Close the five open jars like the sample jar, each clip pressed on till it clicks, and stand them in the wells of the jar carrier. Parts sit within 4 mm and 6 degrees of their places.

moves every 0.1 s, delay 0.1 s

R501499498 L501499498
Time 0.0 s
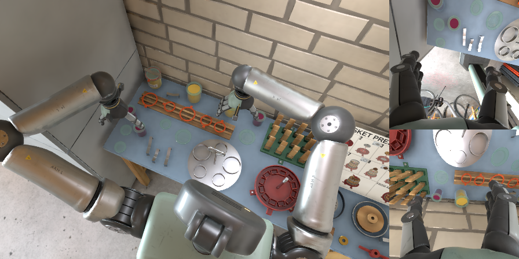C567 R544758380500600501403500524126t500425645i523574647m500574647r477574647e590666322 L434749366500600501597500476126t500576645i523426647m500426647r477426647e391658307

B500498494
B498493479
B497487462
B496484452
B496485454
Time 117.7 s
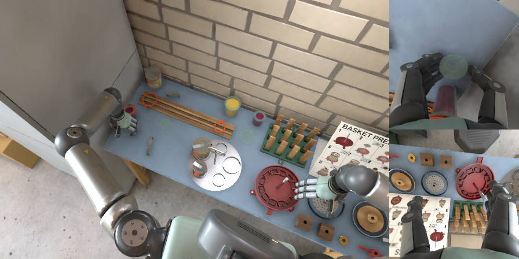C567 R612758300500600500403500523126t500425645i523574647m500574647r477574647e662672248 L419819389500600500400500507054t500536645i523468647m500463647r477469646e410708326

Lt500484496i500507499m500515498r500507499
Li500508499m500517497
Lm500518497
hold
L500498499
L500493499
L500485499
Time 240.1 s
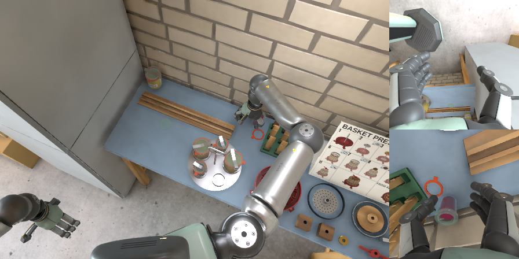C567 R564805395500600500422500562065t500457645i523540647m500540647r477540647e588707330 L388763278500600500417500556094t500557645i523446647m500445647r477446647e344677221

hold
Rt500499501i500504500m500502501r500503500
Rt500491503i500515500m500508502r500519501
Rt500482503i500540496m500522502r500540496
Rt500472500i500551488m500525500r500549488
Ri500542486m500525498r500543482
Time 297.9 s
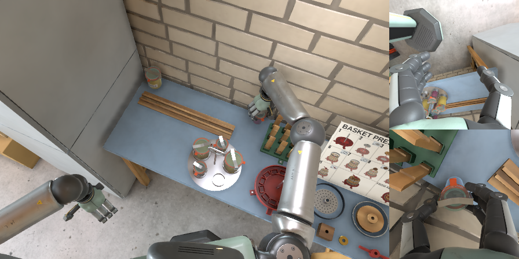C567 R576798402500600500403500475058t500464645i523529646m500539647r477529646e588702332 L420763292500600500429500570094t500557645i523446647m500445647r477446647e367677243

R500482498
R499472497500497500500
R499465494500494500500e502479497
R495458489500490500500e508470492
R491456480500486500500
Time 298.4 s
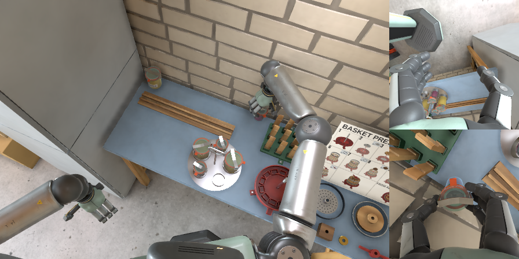C567 R576786401500600500405500469058t500464645i523529646m500539647r477529646e590696330 L420763292500600500429500570094t500557645i523446647m500445647r477446647e367677243

R486461470500484500500
R483472463499483500500
R481483459499482501500
R481492459499482501500
R481497461499482500500
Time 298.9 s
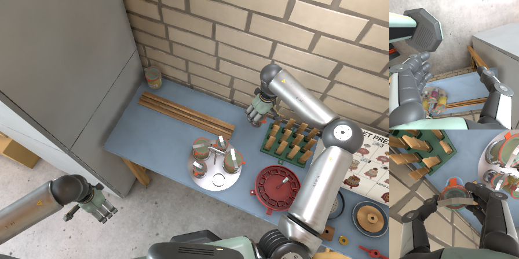C567 R569771386500600501418501443058t500464645i523529646m500539647r477529646e603683322 L420763292500600500429500570094t500557645i523446647m500445647r477446647e367677243

R481498462499482500500
R482498463500482501500e510495491
R483498464500482501500e507490491
R483498464499482500500e503488493
R484498464499482500500e502491494
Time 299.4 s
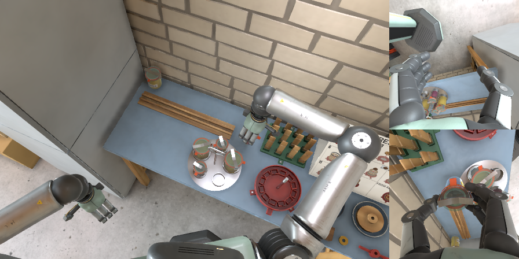C567 R559771363500600501444501417058t500464645i523529646m500539647r477529646e611680315 L420763292500600500429500570094t500557645i523446647m500445647r477446647e367677243

R483499464499482501500e503495495
R483498465499482501500
R483498465500482500500
R484498465500482500500
R483498464499482500500
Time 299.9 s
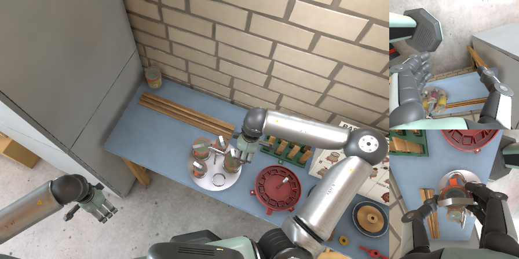C567 R551771346500600501472501404058t500464645i523529646m500539647r477529646e613677313 L420763292500600500429500570094t500557645i523446647m500445647r477446647e367677243

R482498463499481501500
R482500462500481501500e492493502
R481502462500482500500
R478508466499483500500
R476517472499482500500
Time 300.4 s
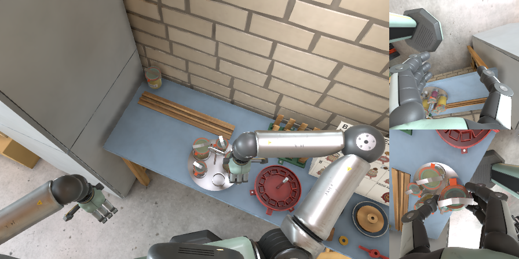C567 R541772324500600501510501400058t500464645i523529646m500539647r477529646e610674314 L420763292500600500429500570094t500557645i523446647m500445647r477446647e367677243

R478529489499482500500
R483537508500484501500
R489536518500487501500
R495529520500490500500
R498520517500493500500
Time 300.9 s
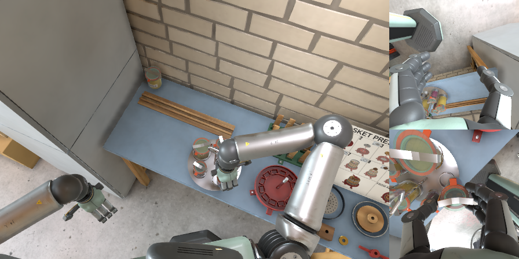C567 R531789325500600500538500407058t500464645i523529646m500539647r477529646e597681324 L419764292500600500429500570094t500557645i523446647m500445647r477446647e367677243

R499513511501495501500
R499506505
hold
hold
hold
R497502500i500496499m500484497r500499500
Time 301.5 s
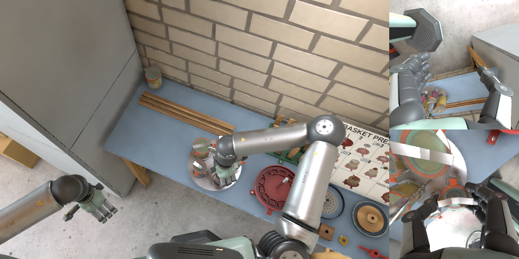C567 R530794329500600500543501410058t500464645i523529646m500539647r477529646e595686327 L419763292500600500429500570094t500557645i523446647m500445647r477446647e367677243

R493507501
R494511500
R498513499
R501512499
R501510499500500500500
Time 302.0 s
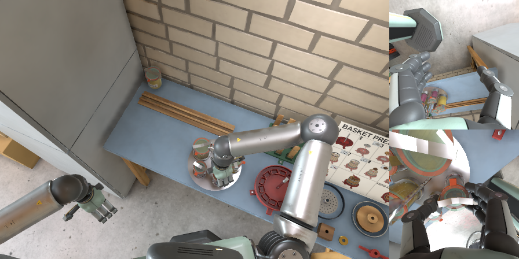C567 R528799329500600500543500410058t500464645i523529646m500539647r477529646e591689329 L419763292500600500429500570094t500557645i523446647m500445647r477446647e367677243

R501507498
R501504499
R501501500
hold
R501500499
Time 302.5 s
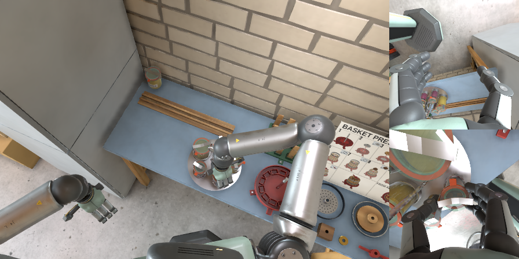C567 R528803329500600500543500410058t500464645i523529646m500539647r477529646e591692330 L419763292500600500429500570094t500557645i523446647m500445647r477446647e367677243

hold
R501501499t500510498i500498499m500488498
Rt500503500i500499500m500496500r500499500
Rt500499500i500501500m500501500r500501500
hold
Rt500499500i500501500m500501500r500502500
Rt500499500i500501500r500502500
Rt500497500i500504500m500503500r500504500
Rt500493500i500509500m500507500r500509500
Rt500492500i500512501m500508500r500512501
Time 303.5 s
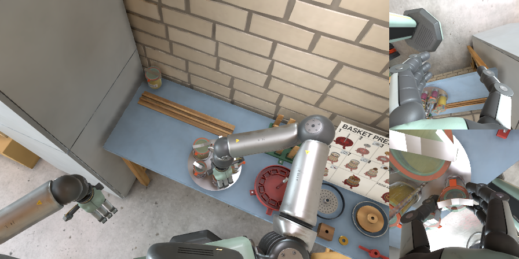C567 R528804329500600500543500410064t500461645i523532646m500542647r477532646e591692330 L419763292500600500429500570094t500557645i523446647m500445647r477446647e367677243

Rt500495500m500505500
Ri500506500m500501500
Ri500503500m500498500
R500498499m500497500
R500492499m500497500
R501484499m500497500
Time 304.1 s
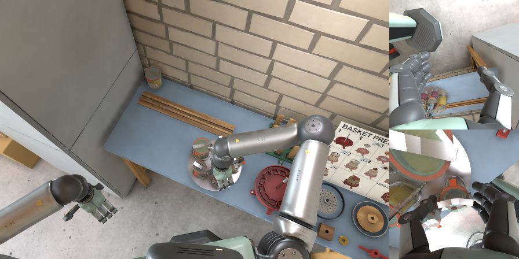C567 R528803329500600500543500410074t500455645i523543647m500547647r477543647e591692330 L419763292500600500429500570094t500557645i523446647m500445647r477446647e367677243

R502474499
R504465498m500498500
R509457497
R516453494e521471480
R525456491
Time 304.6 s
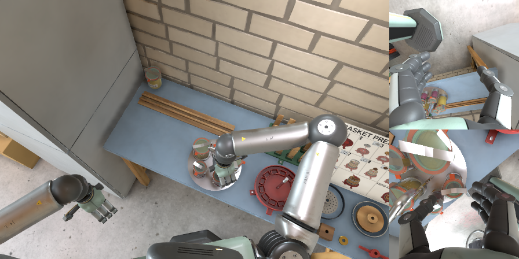C567 R530788329500600501543501410071t500455645i523543647m500544647r477543647e596683325 L419763292500600500429500570094t500557645i523446647m500445647r477446647e367677243

R533461489
R539468488499500500500
R543475487
R541481487
R535486488e529502469
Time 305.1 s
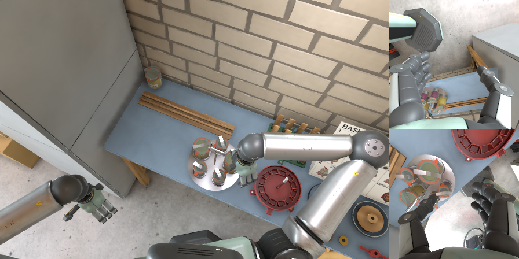C567 R548768324499600501543501410071t500455645i523543647m500544647r477543647e618676309 L419763292500600500429500570094t500557645i523446647m500445647r477446647e367677243

R526490491e519497475
R517493494e511498484
R508496497
hold
hold
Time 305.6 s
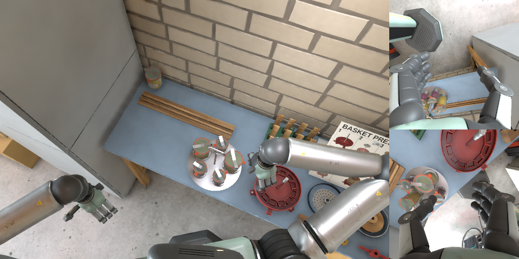C567 R561764321500600500543500410071t500455645i523543647m500544647r477543647e629677297 L420763292500600500429500570094t500557645i523446647m500445647r477446647e367677243

hold
hold
R501499498
hold
hold
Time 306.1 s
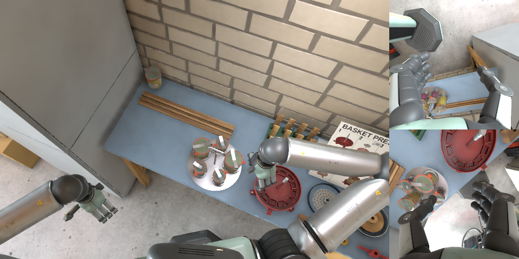C567 R561764321500600500543500410071t500455645i523543647m500544647r477543647e628677297 L420763292500600500429500570094t500557645i523446647m500445647r477446647e367677243

hold
hold
hold
hold
hold
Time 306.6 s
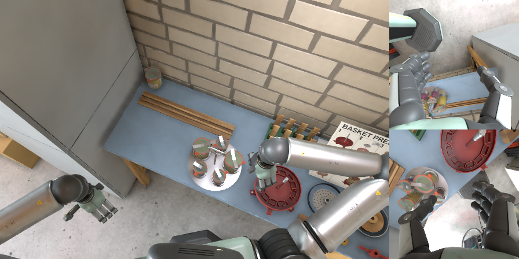C567 R561764321500600500543500410071t500455645i523543647m500544647r477543647e628677297 L420763292500600500429500570094t500557645i523446647m500445647r477446647e367677243

hold
hold
hold
hold
hold
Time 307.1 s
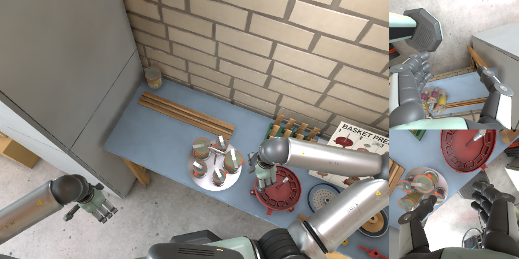C567 R561764321500600500543500410071t500455645i523543647m500544647r477543647e628677297 L420763292500600500429500570094t500557645i523446647m500445647r477446647e367677243

done
